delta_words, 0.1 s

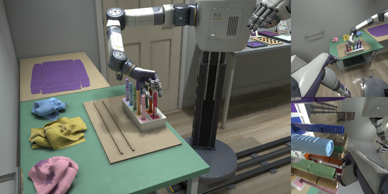R 40 497 1004, 38 61 -70, 89 -2 46, 17, tips 15 24 125, 15 70 126, 7 43 72, -10 40 64, -21 39 58. L 459 203 1066, -14 94 32, 85 -6 53, 96, tips 15 12 123, 21 -106 124, 4 -106 125, -13 -107 122, -28 -104 102. Base. Camera 1456, 0 45 89, 100 0 0

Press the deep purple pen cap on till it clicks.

R up 4 away 1 close 2t499502500i500499500m500500501r500500501l500500501 B500500500
